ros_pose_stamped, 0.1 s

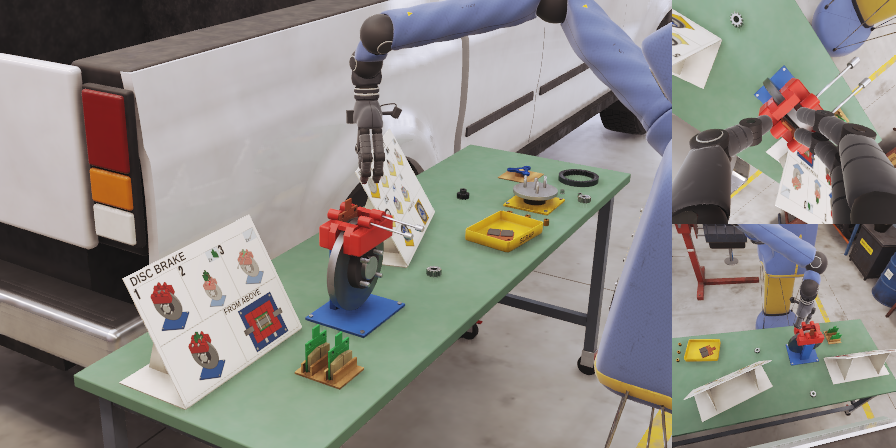R 844 -91 349, -9 10 -99, -71 69 14, 30, tips 0 -27 177, 15 25 178, -15 25 178. Base. Camera -343 1772 1125, 52 -76 -38, -82 -57 0
pose: {position: {x: 0.8443, y: -0.0911, z: 0.3495}, orientation: {x: 0.388, y: -0.919, z: -0.065, w: 0.024}}
gripper: {position: 0.0297}
thumb: {thumb_x: 0.0000, thumb_y: -0.0269, thumb_z: 0.1767}
index: {index_x: 0.0152, index_y: 0.0251, index_z: 0.1776}
middle: {middle_x: -0.0152, middle_y: 0.0255, middle_z: 0.1778}
base: {forward: 0.0000, left: 0.0000, turn_left: 0.000}

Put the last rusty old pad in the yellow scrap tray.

pose: {position: {x: 0.8554, y: -0.0461, z: 0.3412}, orientation: {x: 0.393, y: -0.917, z: -0.065, w: 0.023}}
gripper: {position: 0.0301}
thumb: {thumb_x: 0.0000, thumb_y: -0.0271, thumb_z: 0.1768}
index: {index_x: 0.0152, index_y: 0.0251, index_z: 0.1777}
middle: {middle_x: -0.0152, middle_y: 0.0250, middle_z: 0.1777}
